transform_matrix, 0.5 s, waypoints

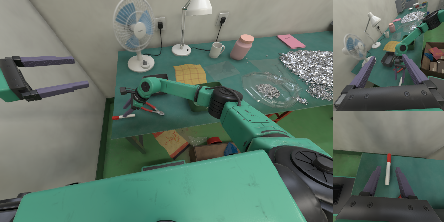R 449 157 819, 0 68 -73, 100 0 0, 43. L 406 197 1121, 51 -78 -37, -86 -44 -25, 80. Camera 119 -10 1335, 49 -8 -87, -17 -99 0
right matrix: 0.002 1.000 0.002 0.449 0.735 -0.003 0.679 0.157 0.679 0.000 -0.735 0.819; gripper: 0.043
left matrix: -0.034 -0.859 0.511 0.406 -0.444 -0.445 -0.778 0.197 0.895 -0.253 -0.367 1.121; gripper: 0.080

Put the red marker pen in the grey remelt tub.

right matrix: 0.003 1.000 0.003 0.450 0.735 -0.004 0.678 0.187 0.678 0.000 -0.735 0.765
left matrix: -0.034 -0.859 0.511 0.406 -0.444 -0.445 -0.778 0.198 0.895 -0.254 -0.366 1.121
